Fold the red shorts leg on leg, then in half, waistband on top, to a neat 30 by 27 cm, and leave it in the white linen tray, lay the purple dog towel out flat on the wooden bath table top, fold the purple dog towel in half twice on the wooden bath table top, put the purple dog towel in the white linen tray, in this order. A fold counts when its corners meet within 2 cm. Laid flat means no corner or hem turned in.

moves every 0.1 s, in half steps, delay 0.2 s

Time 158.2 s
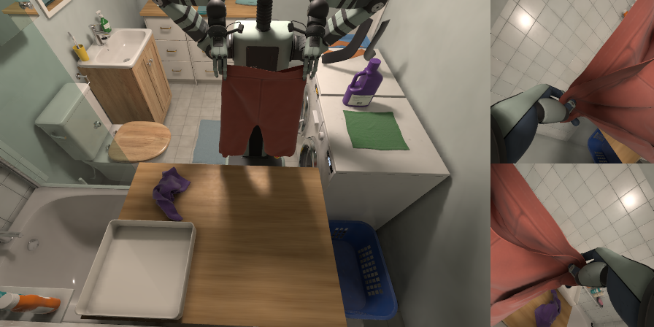C555 R482622438501598480507480402000t519557594i518570608m504531601r489556602e423581504 L555622435497598481513519597000t520442594i516431608m505471599r490444603e619583494

hold
hold
hold
hold
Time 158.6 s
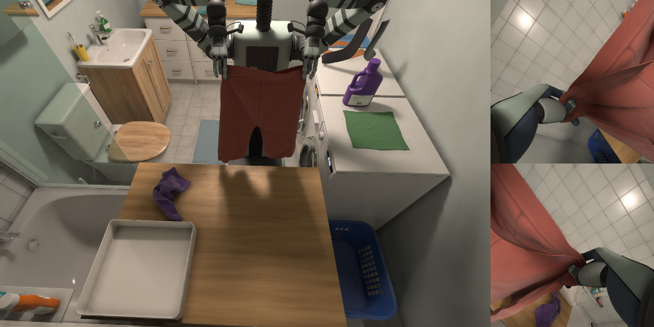C555 R482622438501598480507480402000t519557594i518570608m504531601r489556602e423581504 L554622435497598481513519597000t520442594i516431608m505471599r490444603e619582494

E500508
E500531
E500560
E500579
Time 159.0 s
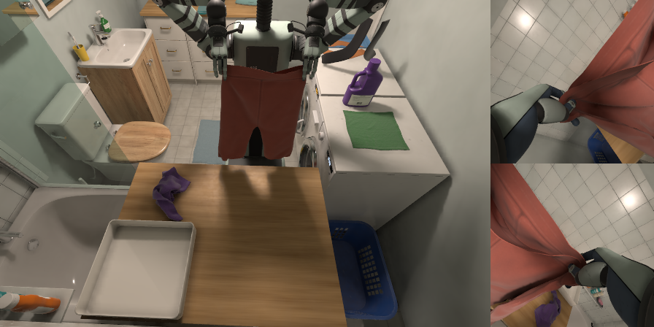C555 R482622438501598480507480402000t519557594i518570608m504531601r489556602e423581504 L554622435497598481513519597000t520442594i516431608m505471599r490444603e619582494

E500578
E500556
hold
hold
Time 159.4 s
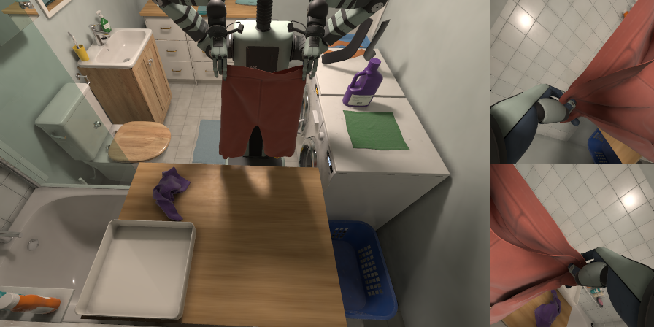C555 R482622438501598480507480402000t519557594i518570608m504531601r489556602e423581504 L554622435497598481513519597000t520442594i516431608m505471599r490444603e619582494

hold
hold
hold
hold
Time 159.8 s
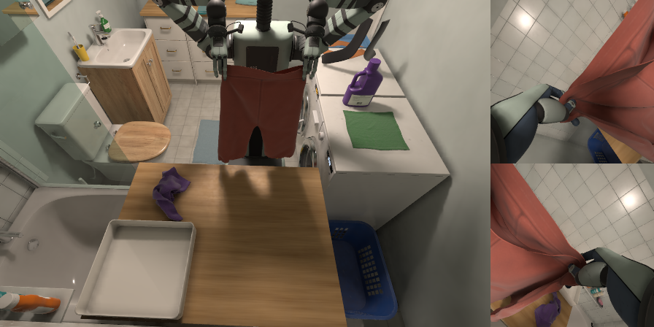C555 R482622438501598480507480402000t519557594i518570608m504531601r489556602e423581504 L554622435497598481513519597000t520442594i516431608m505471599r490444603e619582494

hold
hold
hold
hold
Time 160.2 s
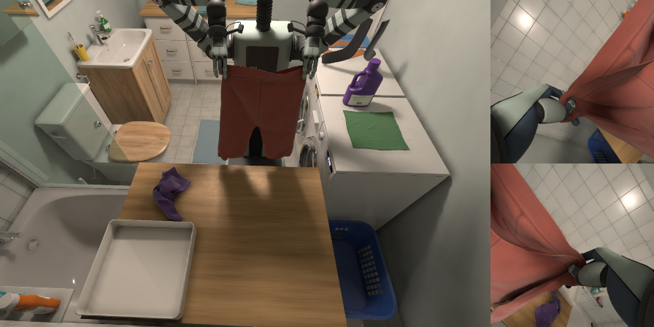C555 R482622438501598480507480402000t519557594i518570608m504531601r489556602e423581504 L554622435497598481513519597000t520442594i516431608m505471599r490444603e619582494

hold
hold
hold
hold
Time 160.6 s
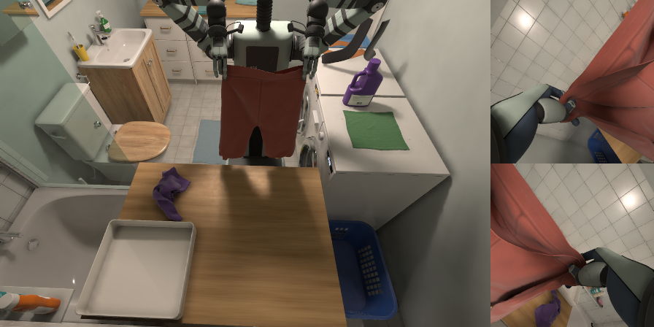C555 R482622438501598480507480402000t519557594i518570608m504531601r489556602e423581504 L554622435497598481513519597000t520442594i516431608m505471599r490444603e619582494

hold
hold
hold
hold
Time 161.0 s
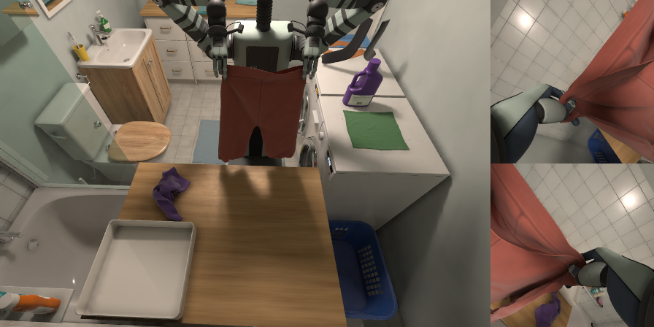C555 R482622438501598480507480402000t519557594i518570608m504531601r489556602e423581504 L554622435497598481513519597000t520442594i516431608m505471599r490444603e619582494

hold
hold
hold
hold
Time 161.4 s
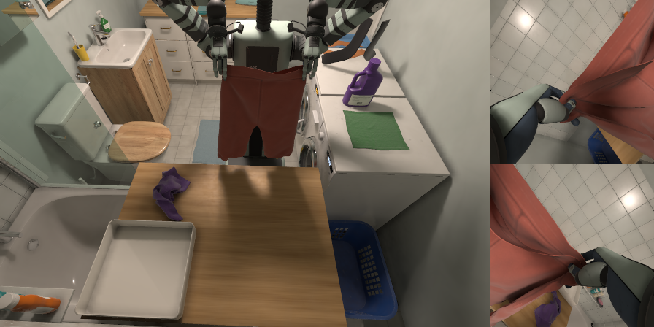C555 R482622438501598480507480402000t519557594i518570608m504531601r489556602e423581504 L554622435497598481513519597000t520442594i516431608m505471599r490444603e619582494

hold
hold
hold
hold
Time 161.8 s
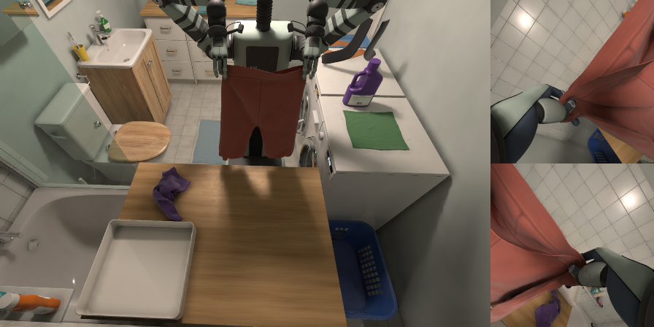C555 R482622438501598480507480402000t519557594i518570608m504531601r489556602e423581504 L554622435497598481513519597000t520442594i516431608m505471599r490444603e619582494

hold
hold
hold
hold
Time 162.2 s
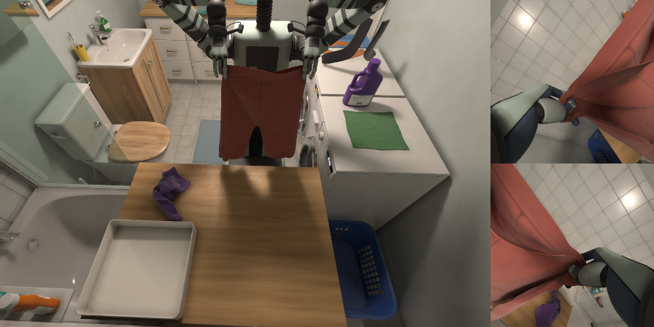C555 R482622438501598480507480402000t519557594i518570608m504531601r489556602e423581504 L554622435497598481513519597000t520442594i516431608m505471599r490444603e619582494

hold
hold
hold
hold
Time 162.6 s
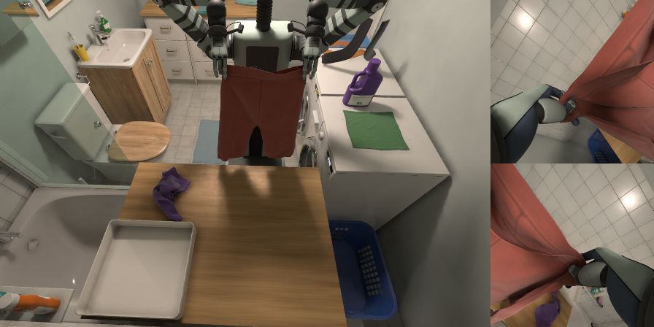C555 R482622438501598480507480402000t519557594i518570608m504531601r489556602e423581504 L554622435497598481513519597000t520442594i516431608m505471599r490444603e619582494

hold
hold
hold
hold
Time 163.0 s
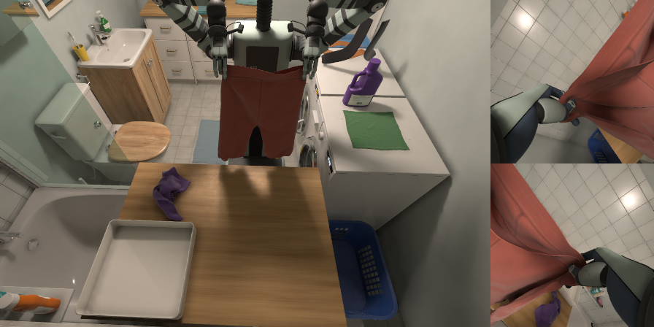C555 R482622438501598480507480402000t519557594i518570608m504531601r489556602e423581504 L554622435497598481513519597000t520442594i516431608m505471599r490444603e619582494

hold
hold
hold
hold
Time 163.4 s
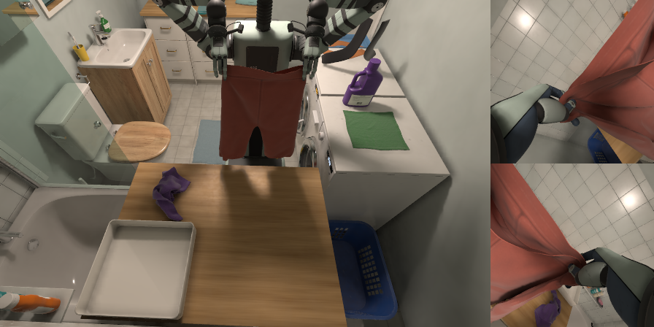C555 R482622438501598480507480402000t519557594i518570608m504531601r489556602e423581504 L554622435497598481513519597000t520442594i516431608m505471599r490444603e619582494

hold
hold
hold
hold
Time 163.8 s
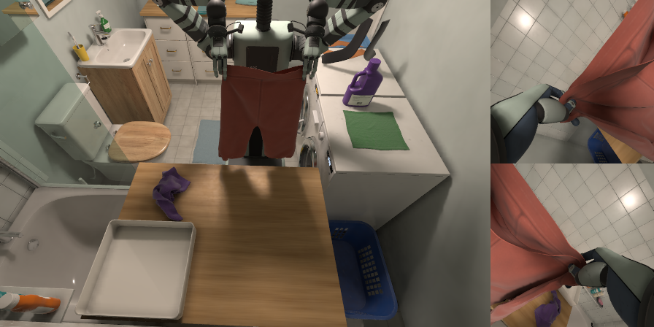C555 R482622438501598480507480402000t519557594i518570608m504531601r489556602e423581504 L554622435497598481513519597000t520442594i516431608m505471599r490444603e619582494

hold
hold
hold
hold
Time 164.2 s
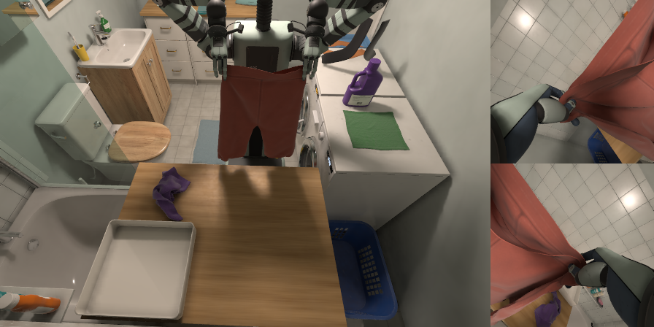C555 R482622438501598480507480402000t519557594i518570608m504531601r489556602e423581504 L554622435497598481513519597000t520442594i516431608m505471599r490444603e619582494

hold
hold
hold
hold
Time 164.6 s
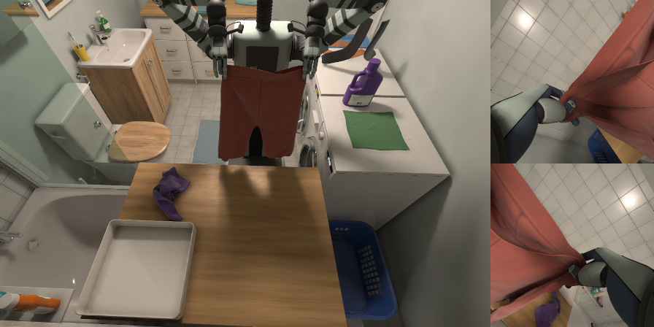C555 R482622438501598480507480402000t519557594i518570608m504531601r489556602e423581504 L554622435497598481513519597000t520442594i516431608m505471599r490444603e619582494

hold
hold
hold
hold
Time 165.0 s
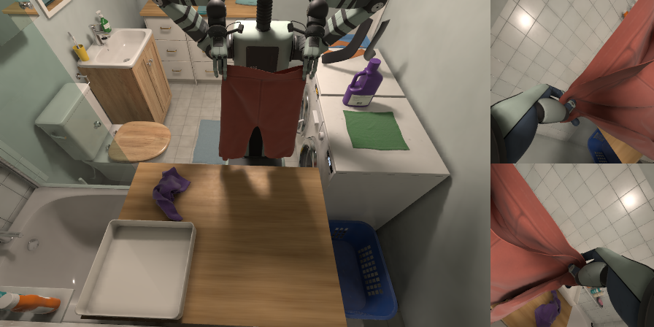C555 R482622438501598480507480402000t519557594i518570608m504531601r489556602e423581504 L554622435497598481513519597000t520442594i516431608m505471599r490444603e619582494

hold
hold
hold
hold
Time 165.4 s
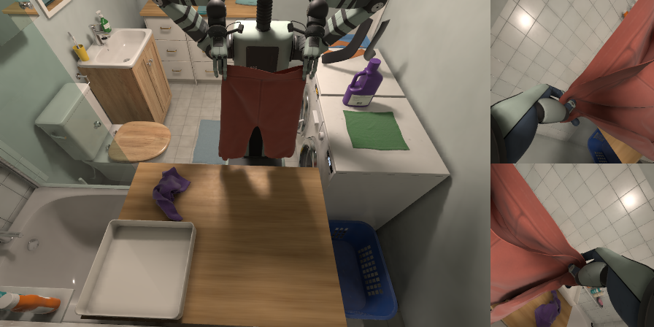C555 R482622438501598480507480402000t519557594i518570608m504531601r489556602e423581504 L554622435497598481513519597000t520442594i516431608m505471599r490444603e619582494

hold
hold
hold
hold
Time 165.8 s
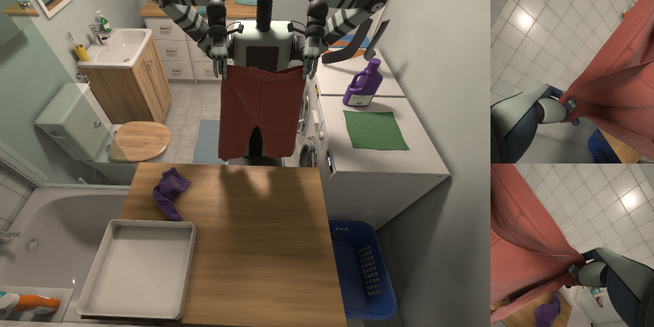C555 R482622438501598480507480402000t519557594i518570608m504531601r489556602e423581504 L554622435497598481513519597000t520442594i516431608m505471599r490444603e619582494

hold
hold
hold
hold
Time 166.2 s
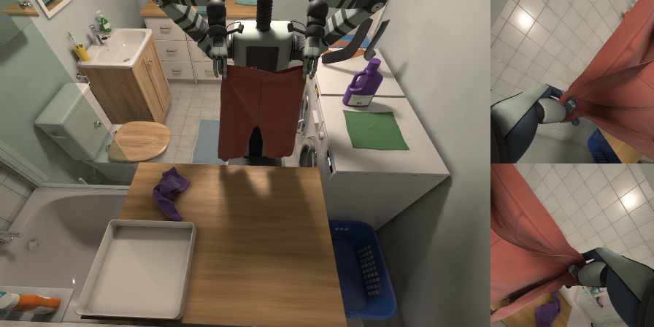C555 R482622438501598480507480402000t519557594i518570608m504531601r489556602e423581504 L554622435497598481513519597000t520442594i516431608m505471599r490444603e619582494

hold
hold
hold
hold
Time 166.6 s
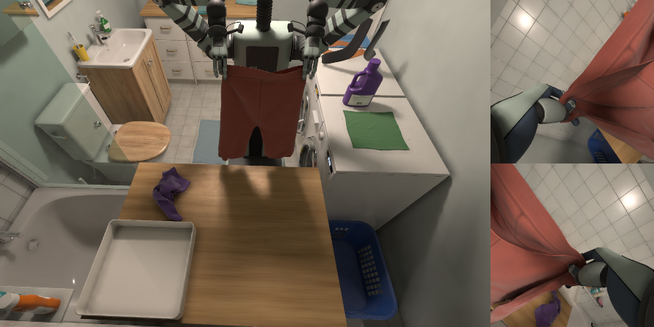C555 R482622438501598480507480402000t519557594i518570608m504531601r489556602e423581504 L554622435497598481513519597000t520442594i516431608m505471599r490444603e619582494

hold
hold
R500500502 L500500504
R500506502e500510494 L500506504e500510494
R500516504e500520494 L500516502e500520494
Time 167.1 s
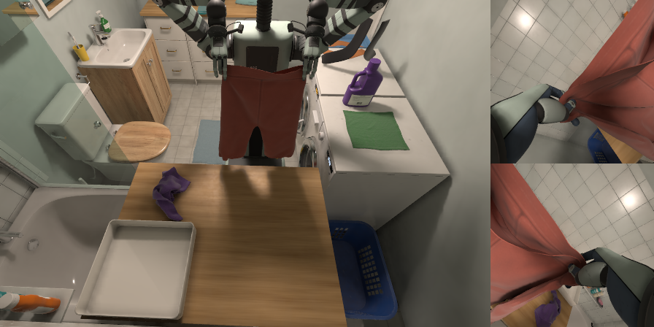C555 R482622438501598480507480402000t519557594i518570608m504531601r489556602e423581504 L554622435497598481513519597000t520442594i516431608m505471599r490444603e619582494

R500526504e500530498 L500526502e498530496
R500536502e500538500 L500536502e498536498
R500544502e500542498 L500544504e500542498
R500548504e500542496 L500548504e500542498
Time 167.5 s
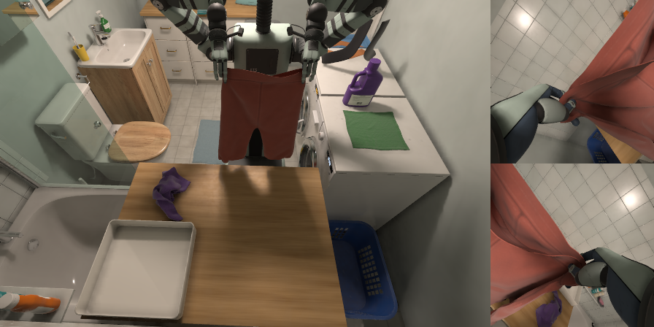C555 R482626438501598480507480402000t519557594i518570608m504531601r489556602e423585503 L554626435497598481513519597000t520442594i516431608m505471599r490444603e619586493

R500544504e500542498 L500544504e500540498
R500538504e500540500 L500538504e500540498
R500536504e500540500 L500538502e500540498
R500534502e502540498 L500536502e498540500
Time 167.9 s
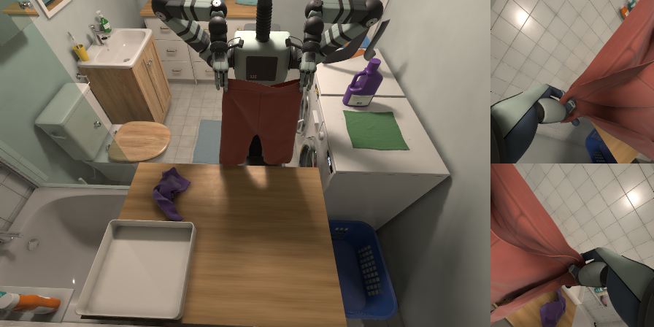C555 R482638438501598480507480402000t519557594i518570608m504531601r489556602e422596503 L554638435497598481513519597000t520442594i516431608m505471599r490444603e619598493

R500536502e502540498 L500538504e498540500
R500540502e500540498 L500540504e500540498
R500538504e500540500 L500538502e500540498
R500538504e500540500 L500536502e500540498
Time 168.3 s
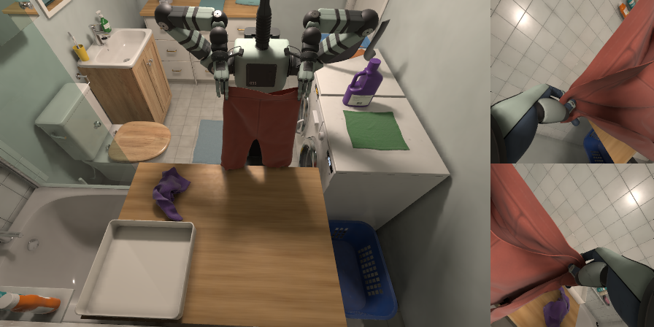C555 R482646438501598480507480402000t519557594i518570608m504531601r489556602e422605503 L554646435497598481513519597000t520442594i516431608m505471599r490444603e619607493

R500538502e500540500 L500538504e500540500
R500540502e500540498 L500540504e500540500
R500538502e500540498 L500538502e500540500
R500536502e500540500 L500536502e498540498
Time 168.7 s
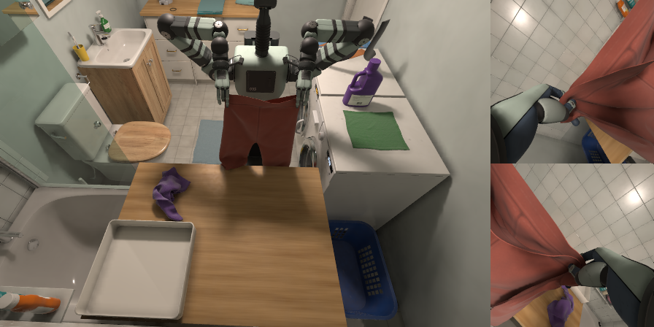C555 R482655438501598480507480402000t519557594i518570608m504531601r489556602e422614503 L554655435497598481513519597000t520442594i516431608m505471599r490444603e619616493

R500538502e500540500 L500538502e500540498
R500536504e500540500 L500538502e500540500
R500536504e500540500 L500536504e500540500
R500534504e500540500 L500534504e498540500
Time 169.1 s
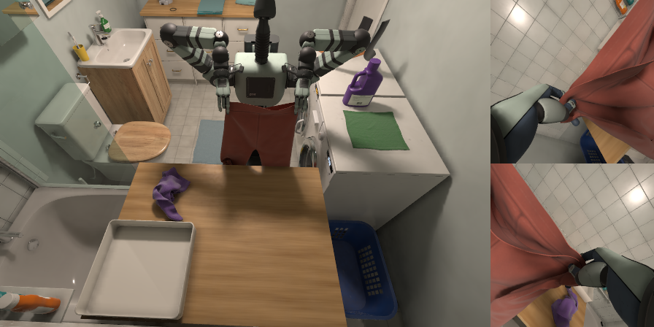C555 R482664438501598480507480402000t519557594i518570608m504531601r489556602e423623503 L554664435497598481513519597000t520442594i516431608m505471599r490444603e619624493

R500528502e502538502 L500528502e498538502
R500518502e502530502 L500518502e498528502
R498508504 L500508504e498514500
L500500504
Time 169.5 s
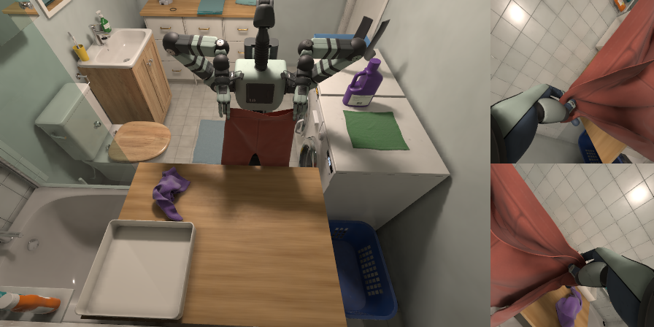C555 R482671438501598480506480402000t519557594i518570608m504531601r489556602e423629503 L554671435497598481513519597000t520442594i516431608m505471599r490444603e619631493

R500500502
hold
R500500502
hold
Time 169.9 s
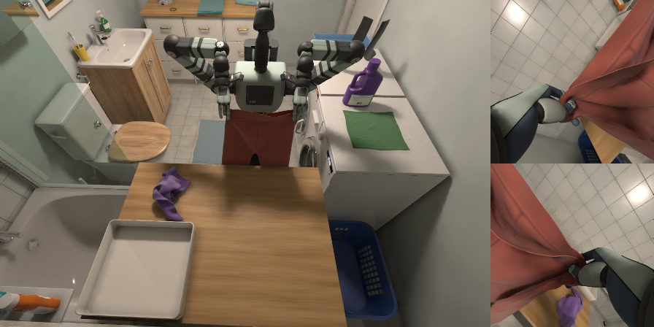C555 R482672438501598480507480402000t519557594i518570608m504531601r489556602e423631503 L554672435497598481513519597000t520442594i516431608m505471599r490444603e619633493

hold
hold
hold
hold
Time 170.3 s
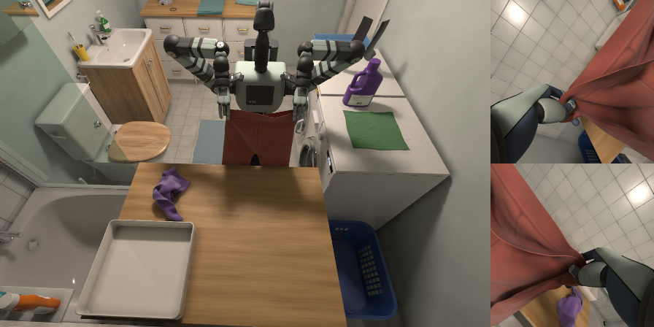C555 R482672438501598480507480402000t519557594i518570608m504531601r489556602e423631503 L554672435497598481513519597000t520442594i516431608m505471599r490444603e619633493

hold
hold
hold
hold
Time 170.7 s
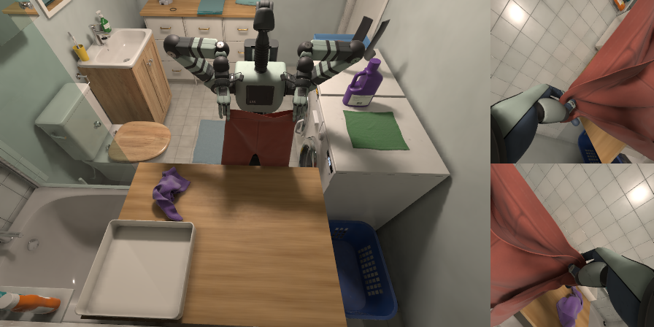C555 R482672438501598480507480402000t519557594i518570608m504531601r489556602e423631503 L554672435497598481513519597000t520442594i516431608m505471599r490444603e619633493

hold
hold
hold
hold
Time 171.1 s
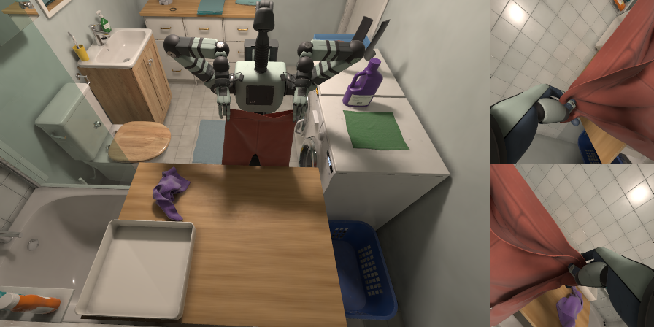C555 R482672438501598480507480402000t519557594i518570608m504531601r489556602e423631503 L554672435497598481513519597000t520442594i516431608m505471599r490444603e619633493

hold
hold
hold
hold
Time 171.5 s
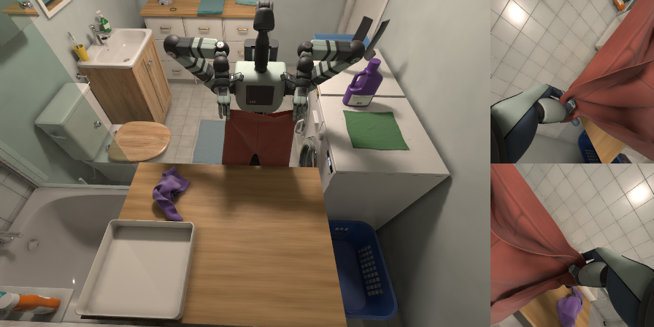C555 R482672438501598480507480402000t519557594i518570608m504531601r489556602e423631503 L554672435497598481513519597000t520442594i516431608m505471599r490444603e619633493

hold
hold
hold
B501500500
B508500500
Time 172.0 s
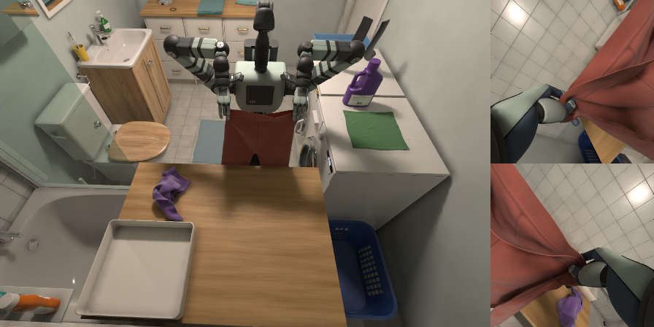C555 R482672438501598480507480402000t519557594i518570608m504531601r489556602e423631503 L554672435497598481513519597000t520442594i516431608m505471599r490444603e619633493

B520500500
B532500500
B542500500
B548500500
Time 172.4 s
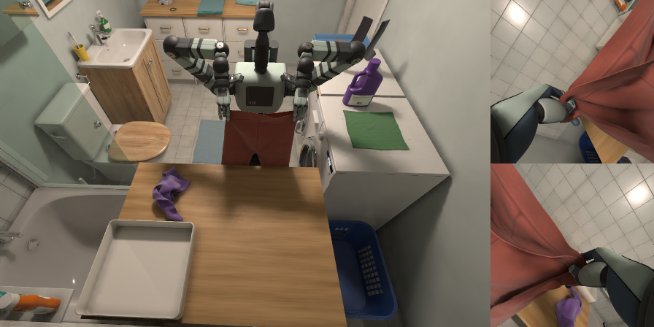C555 R482672432501598479507479402000t519557594i518570608m504531601r489556602e422631495 L554671429497598480513520597000t520442594i516431608m505471599r490444603e618633485

B551500500
B549500500
B544500500
B535500500
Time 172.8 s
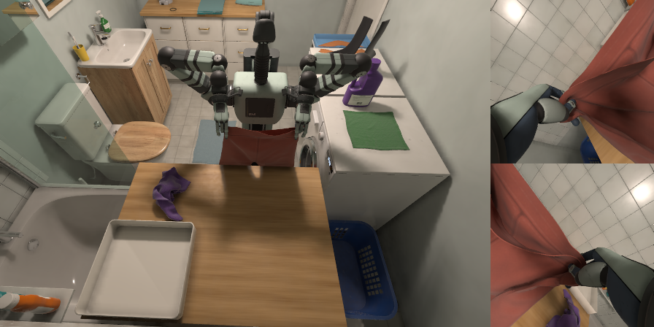C555 R481673408501598480507480402000t519557594i518570608m504531601r489556602e422631474 L553672405497598481513519597000t520442594i516431608m505471599r490444603e618633464

B524500500
B511500501
hold
hold
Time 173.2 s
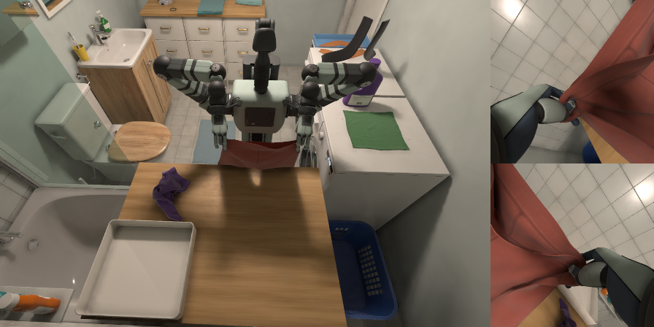C555 R480672396501598480507480402000t519557594i518570608m504531601r489556602e421631463 L553672394497598481513519597000t520442594i516431608m505471599r490444603e617633453

hold
hold
hold
hold
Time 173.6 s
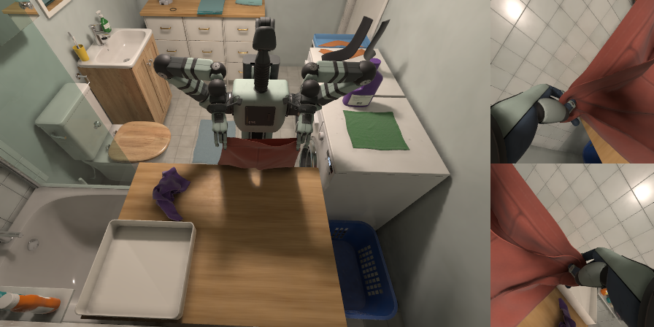C555 R481672398501598480507480402000t519557594i518570608m504531601r489556602e421631463 L553672395497598481513520597000t520442594i516431608m505471599r490444603e617633453

hold
hold
hold
hold
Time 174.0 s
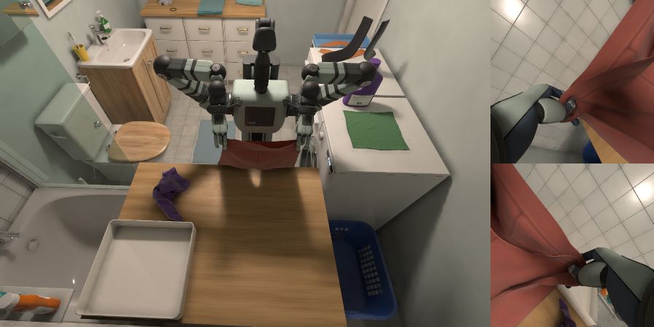C555 R481672397501598480507480402000t519557594i518570608m504531601r489556602e421631463 L553672395497598481513519597000t520442594i516431608m505471599r490444603e617633453

hold
L500498502
R500500502 L500498502
R500504498500500500500 L500504496500500500500
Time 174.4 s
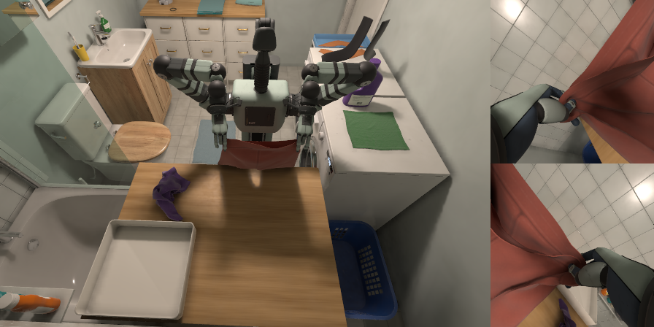C555 R481672397501598480507480402000t519557594i518570608m504531601r489556602e421631463 L553672395497598481513519597000t520442594i516431608m505471599r490444603e617633453

R500512490502500500500 L500512490502500500500
R499520478 L499520480
R499526472502500500500 L499526472504500500500
R499530468504500500500 L501530466504500500500
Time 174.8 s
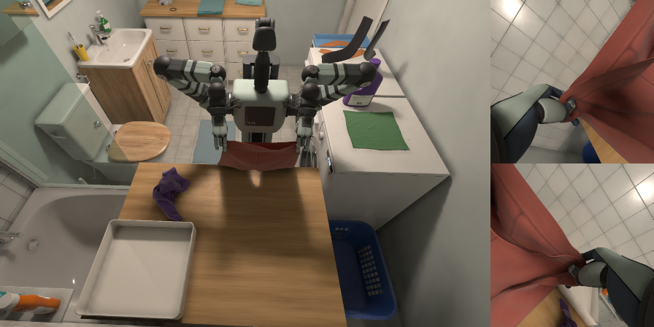C555 R480675395501598481507481402000t519557594i518570608m504531601r489556602e421632460 L553675392497598482513518597000t520442594i516431608m505471599r490444603e617633451

R498532464506500500500 L500534464504500500500
R498534462 L498534462504500500500
R498536462504500502500 L500534462504500498500
R498536462504500502500 L498534462504500498500
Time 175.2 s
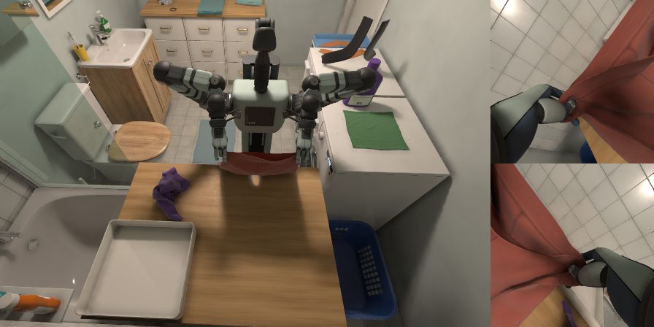C555 R480682386501599485507485401000t519557595i518570608m504531601r489556602e422633453 L553682384498599486513514598000t520442594i516431608m505471599r490444603e616635444

R498534462504502500500 L498536462504500500500
R498534462504500500500 L498534462
R498534462504500500500 L500532462502500500500
R498532462 L498534460
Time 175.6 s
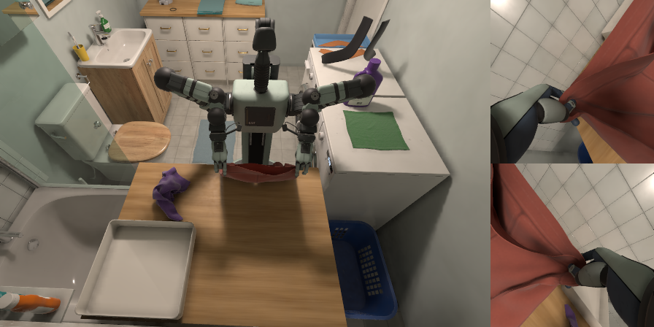C555 R480691377500599489506489401000t519557595i518570608m504531601r489556602e425636445 L552691375498599489514511598000t520442594i516431608m505471599r490444603e614638437

R498532462 L498534460502500500500
R498534462500500500500 L498532460e490522464
R498534460e504524464 L498532460
R498532460 L498532460
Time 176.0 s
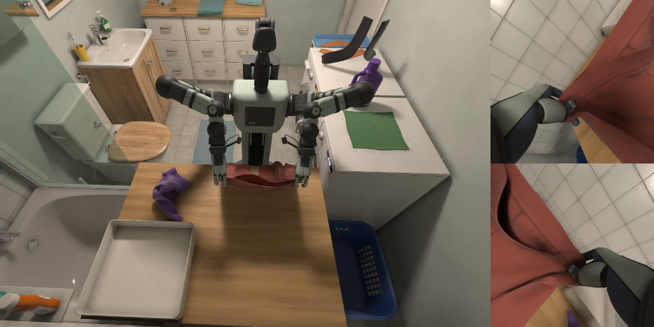C555 R479699368500600490506490401000t519557595i518570608m504531601r489556602e427639439 L552698365499600491514509599000t520442594i516431608m505471599r490444603e612642430

R498530460 L498532460
R498530460 L498530460
R498532460 L498532460
R498532460 L498532460
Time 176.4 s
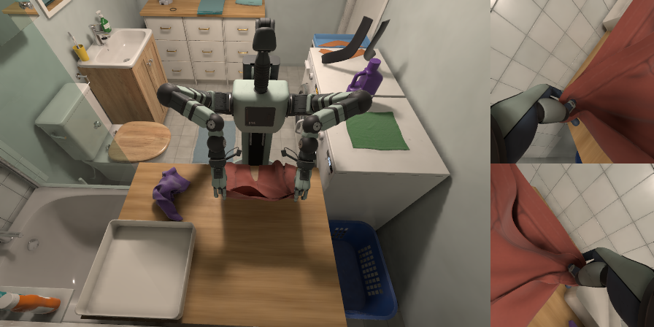C555 R479706358500600490506490401000t519557595i518570608m504531601r489556602e429643432 L552706356499600491514509599000t520442594i516431608m505471599r490444603e609646424

R498532460500500498500 L498532460
R498532462 L498534462
R498534462 L498534462
R498534462498500500500 L498534462
